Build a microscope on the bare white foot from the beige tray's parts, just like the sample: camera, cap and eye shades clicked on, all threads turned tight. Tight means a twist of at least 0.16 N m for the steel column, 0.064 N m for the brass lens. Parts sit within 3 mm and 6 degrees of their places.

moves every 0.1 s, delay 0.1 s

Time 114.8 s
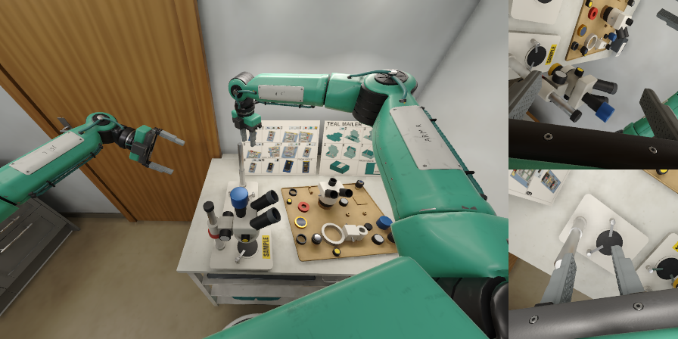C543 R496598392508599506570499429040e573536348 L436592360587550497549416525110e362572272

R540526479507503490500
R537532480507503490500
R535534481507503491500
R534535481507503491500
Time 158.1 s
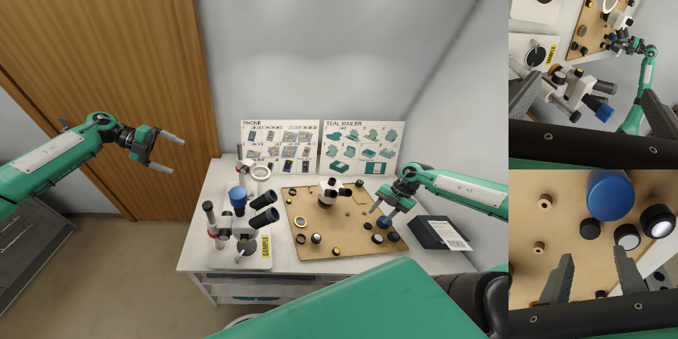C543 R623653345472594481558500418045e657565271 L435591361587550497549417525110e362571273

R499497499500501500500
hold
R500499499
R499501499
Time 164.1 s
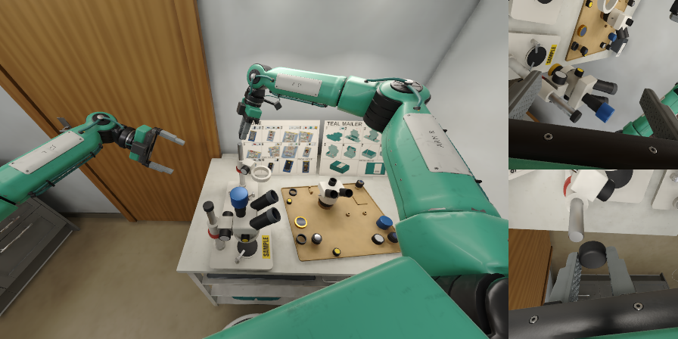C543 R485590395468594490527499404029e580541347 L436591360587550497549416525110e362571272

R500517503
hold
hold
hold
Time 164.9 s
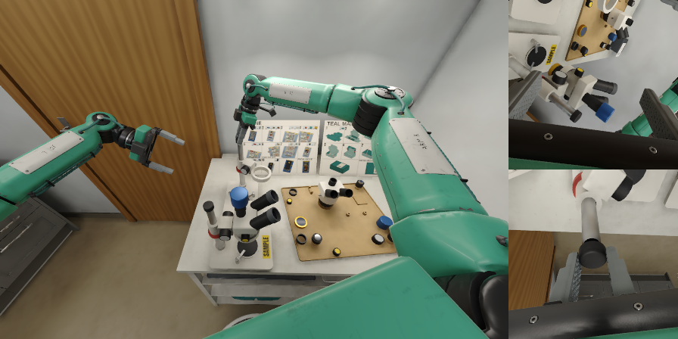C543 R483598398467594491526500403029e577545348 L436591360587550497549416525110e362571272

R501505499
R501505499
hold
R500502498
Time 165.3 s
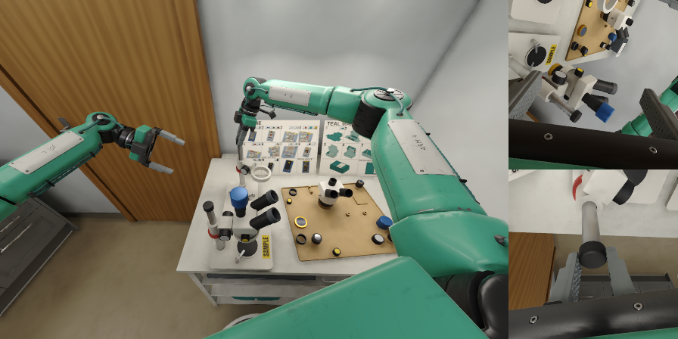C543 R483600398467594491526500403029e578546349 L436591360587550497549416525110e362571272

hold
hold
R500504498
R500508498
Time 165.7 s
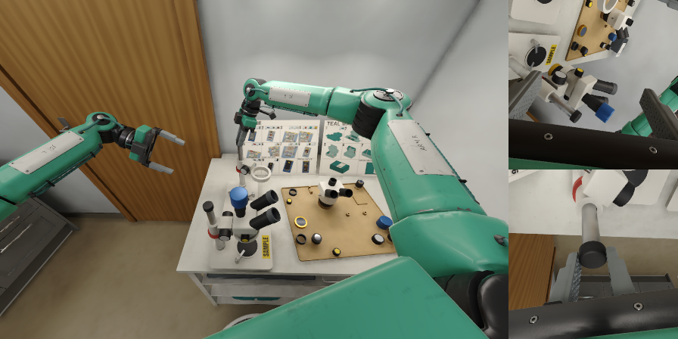C543 R483600398467594491526500403029e577546349 L436591360587550497549416525110e362571272

R499510499
R499513498
R499514498
hold
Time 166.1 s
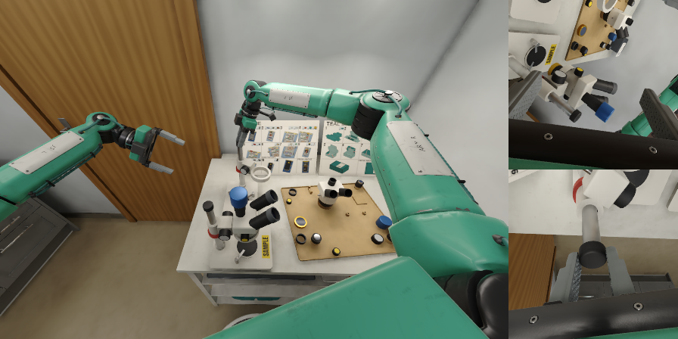C543 R483602399466594492526501403029e577547349 L436591361587550497549416525110e362572273

hold
hold
R499508498
R499504498
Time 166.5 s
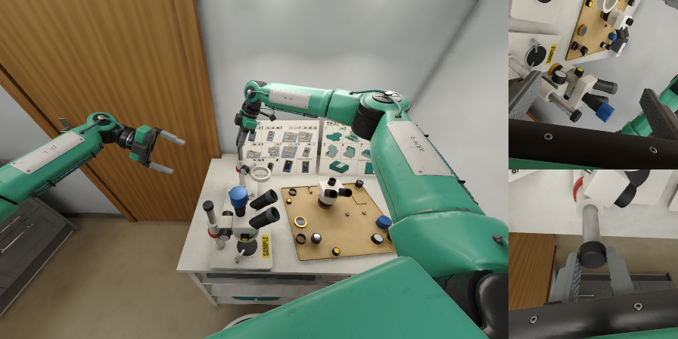C543 R483602399466594492526501403029e577547350 L436591361587550497549416525110e362572273

R499501498
R499498498
hold
hold
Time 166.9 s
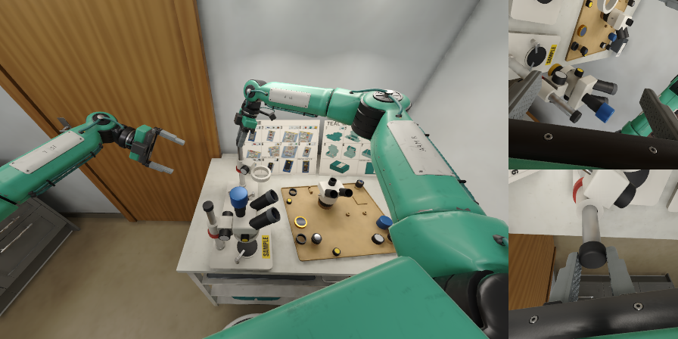C543 R483601398467594491526500403029e577547349 L436591361587550497549416525110e362571272

R499498498500500500516
hold
hold
hold
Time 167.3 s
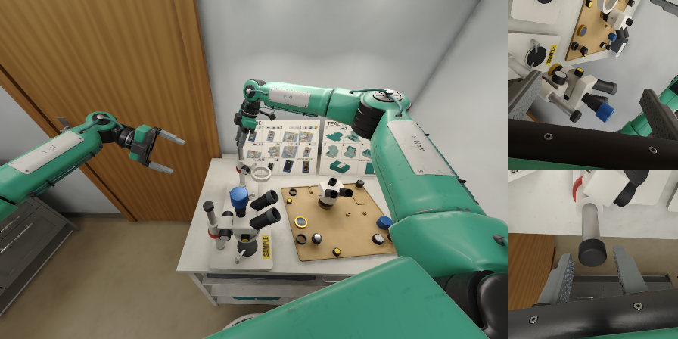C543 R483601398467594491526500403045e578547349 L436591360587550497549416525110e362571272

R503495499
R505489500
R506484500
R506483500
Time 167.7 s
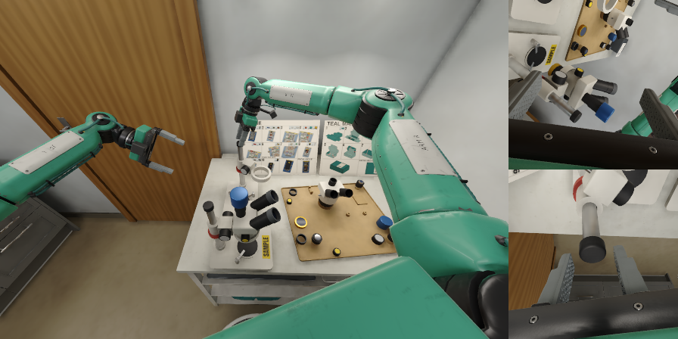C543 R484598398467594491526500403045e578546348 L436591360587550497549416525110e362571272

R505486500
R503493500
R501498499
hold
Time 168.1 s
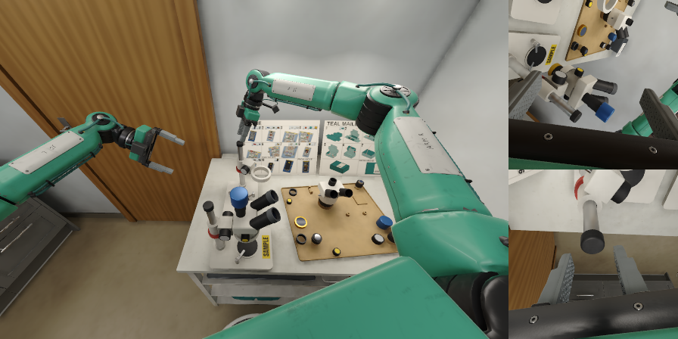C543 R485594399467594491526500403045e579544348 L436591360587550497549416525110e362571272

hold
hold
hold
R502499498
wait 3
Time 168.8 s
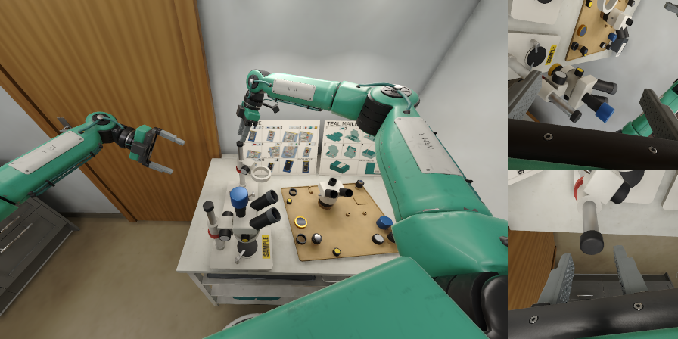C543 R486594399467594491526500403045e580544348 L436591360587550497549416525110e362571272

R510492498501497500540
R521488496502494499540
R532495492504490498540
R540506489505485497540
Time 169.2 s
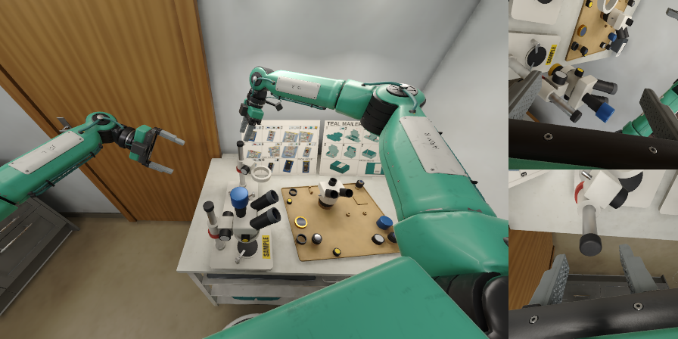C543 R490592398468594491530501405068e583543347 L436591360587550497549416525110e362571272

R544512487506483497524
R544514487506482497500
R543513486506483497500e530503488
R544513486505483496500
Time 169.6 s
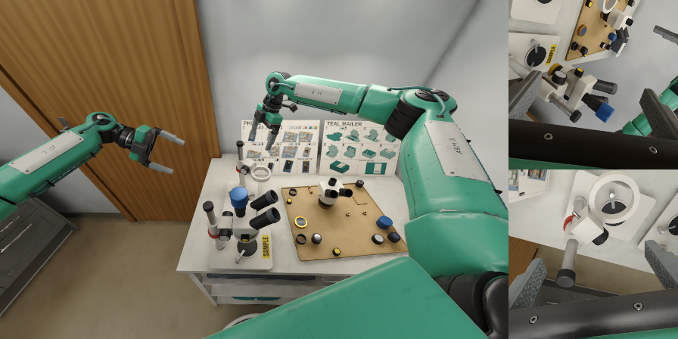C543 R507596394473596493552508415110e597544343 L436591360587550497549416525110e362571272

R543512486505483496500
R543514487505482497500
R543514487504482497500
R544514487504482496500
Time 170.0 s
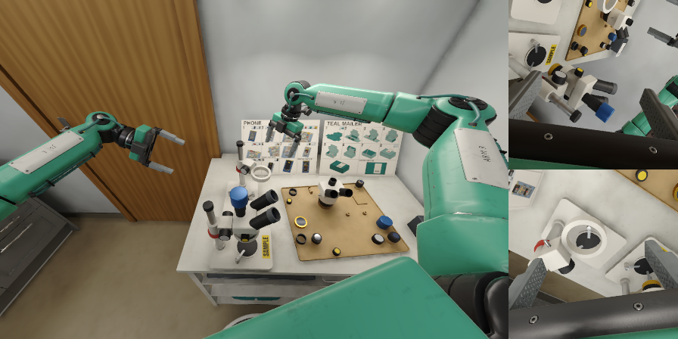C543 R526602389479598495572512432110e612546336 L436591361587550497549416525110e362571272

R543513486504482496500
R542512486503483496500
R543512486503483496500
R543513487503482496500
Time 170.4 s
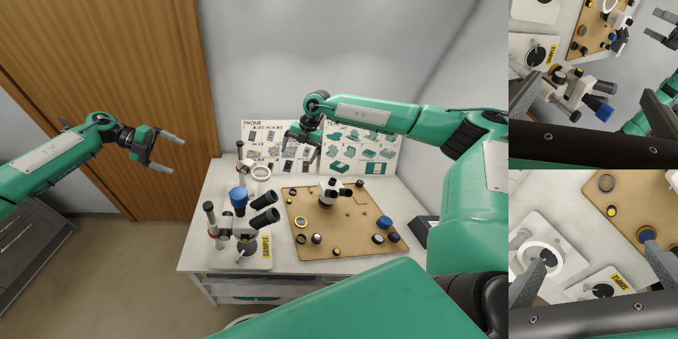C543 R547609383487599496590510457110e627551324 L436591361587550497549416525110e362571272

R543513487503482496500
R543513486503482496500e521503477
R543513486502482495500e520505477
R542513487502482495500e518508478
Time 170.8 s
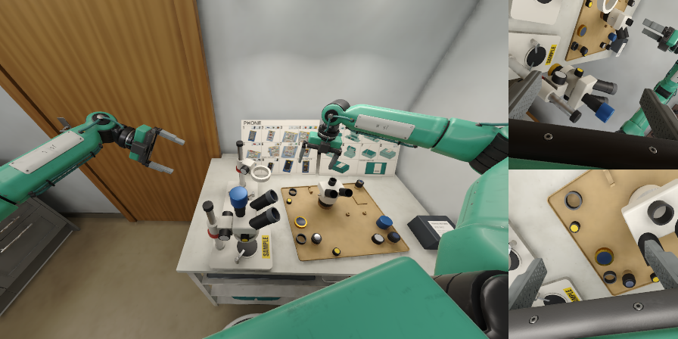C543 R563614379492600498598507479110e635553316 L436591361587550497549416525110e362571272

R542515487502482496500e518506475
R539517487502484496500e516506477
R527522491501489497500
R513525495500494498500
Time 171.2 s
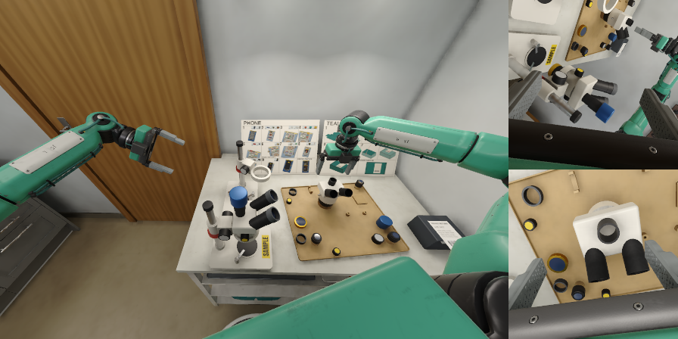C543 R581621374499600500600501505110e644556305 L436591361587550497549417525110e362571272

R504518498
hold
hold
hold
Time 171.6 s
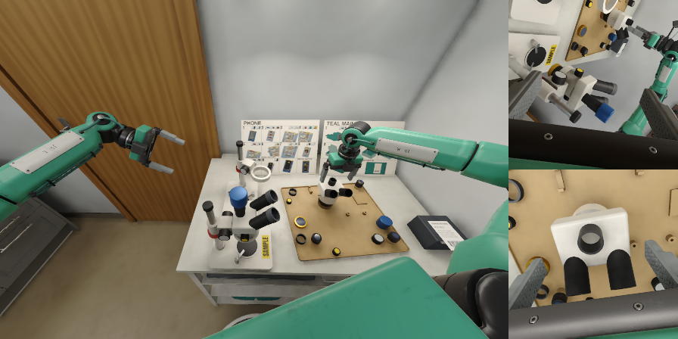C543 R584629373500600500599500511110e645558304 L436591361587550497549417525110e362571272

hold
hold
R498499499
R498498499
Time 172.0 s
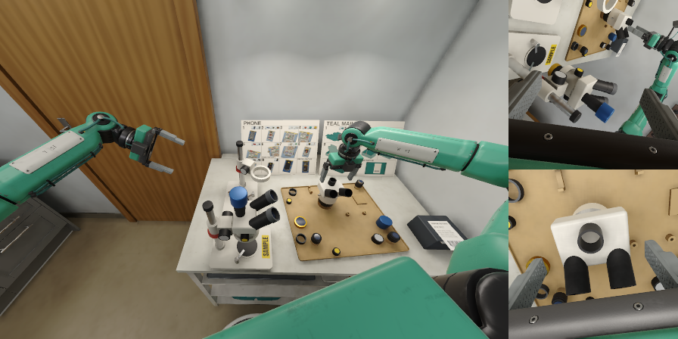C543 R584629373500600500599500511110e645558304 L436591361587550497549416525110e362571272

hold
hold
hold
R500510498
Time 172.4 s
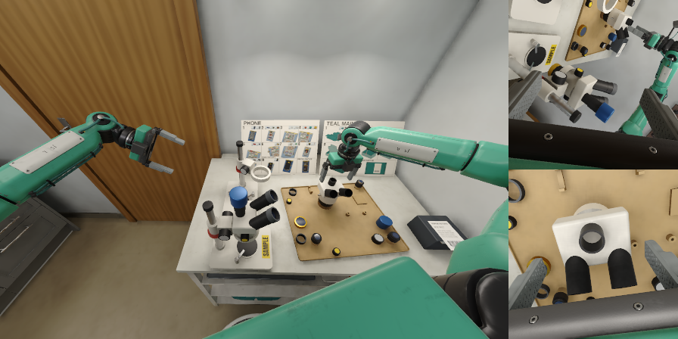C543 R584629373500600500599500511110e645558304 L436591361587550497549416525110e362571272

R500522497500500501500
R500529497
R500529499
R499524499
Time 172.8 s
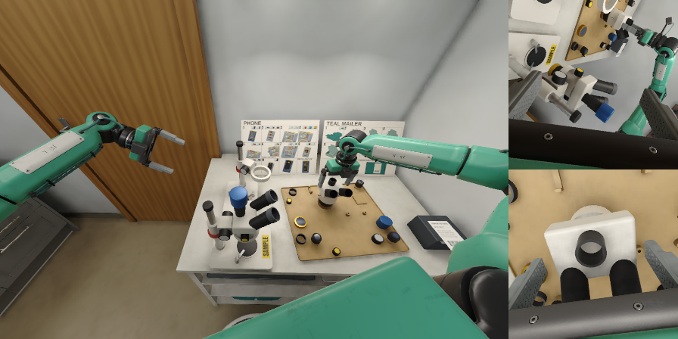C543 R584638373499600499599501510110e644559305 L436591361587550497549417525110e362571272

R499517498
R499508498
hold
hold
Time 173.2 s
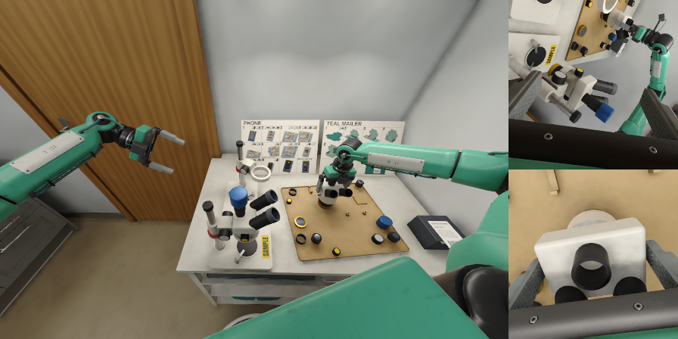C543 R584645373499600500599501510110e643561306 L436591361587550497549416525110e362571272

R500498499500500500475
hold
hold
R499499499
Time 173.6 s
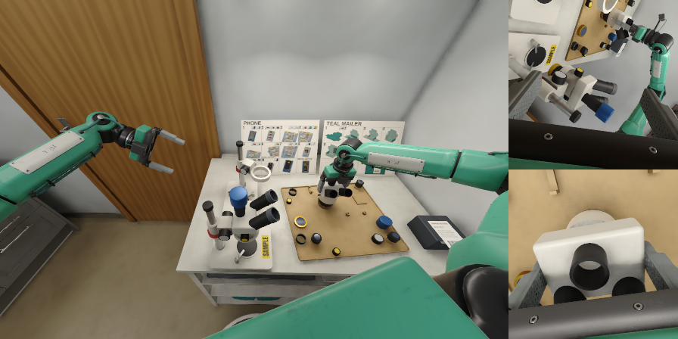C543 R584645373499600499599501510098e643561306 L436591361587550497549417525110e362571272

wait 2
R499488499
R499476498
R498465497501499500500
R496459492501497500500
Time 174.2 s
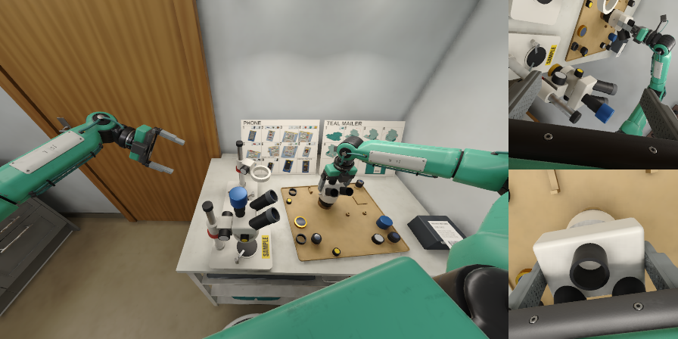C543 R584642372499600499599501511098e644560305 L436591361587550497549417526110e362571272

R493462481500492500500
R490468470500487500500
R489477466501486500500
R489484468501487499500
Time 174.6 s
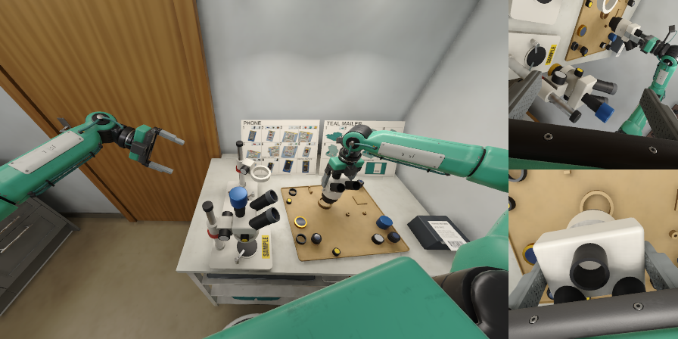C543 R582628365500600499598501522098e647559299 L435591361587550497549416525110e362571272

R493500480500491499500
R496512492
R498511498
hold
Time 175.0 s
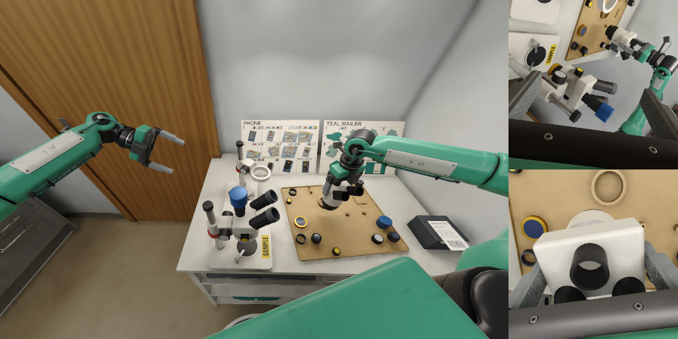C543 R579629357500600500594500534098e649560296 L435591361587550497549417525110e362571272

hold
hold
hold
hold
